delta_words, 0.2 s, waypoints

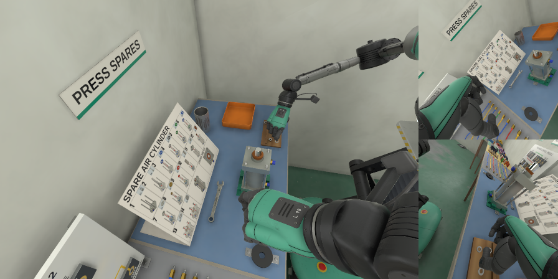R 243 676 604, 1 100 -1, -54 -1 -84, 14, tips 17 26 106, 17 67 107, 6 44 74, -10 40 66, -22 39 59. L 69 367 116, -1 100 0, 77 1 -64, 32, tips 16 -15 108, 16 -79 108, 6 -43 74, -10 -40 66, -21 -39 59. Base. Camera 729, -7 74 67, 100 10 0

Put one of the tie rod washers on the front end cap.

R right 2 down 17 away 7 tipaway 0 close 1t500500501i500501500m500499500r500500501l501500500 L right 0t500500500i500500500m500500500r500500500l500500500 B500500500
